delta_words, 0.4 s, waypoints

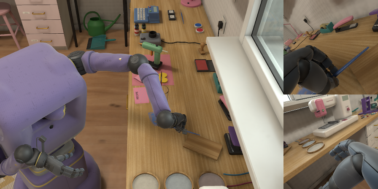R -276 1004 657, 72 51 46, 55 -2 -84, 83, tips 17 -11 104, 26 92 107, 7 92 107. L 173 1002 840, 13 99 6, -44 11 -89, 2, tips 17 -30 105, 26 -48 106, 7 -48 106. Camera 1069, 0 68 73, 100 0 0

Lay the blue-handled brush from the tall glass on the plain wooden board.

R right 0 L right 54 up 2 near 33 tipaway 7 cw 24 tipright 2 close 2t501487496i500508496m500505498
